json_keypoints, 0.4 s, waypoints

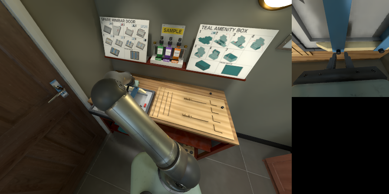R 643 205 116, 53 -15 -83, 27 96 0, 25. Base. Camera 11 146 697, 65 -4 -76, -6 -100 0
{"arm": {"points": [579.4, 223.7, 216.5, 636.8, 183.8, 116.5, 649.1, 227.0, 116.4]}, "base": [0.0, 0.0, 0.000]}

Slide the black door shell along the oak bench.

{"arm": {"points": [522.0, 242.2, 231.3, 576.3, 207.0, 121.7, 563.6, 290.9, 121.4]}, "base": [0.1, 0.0, 0.000]}
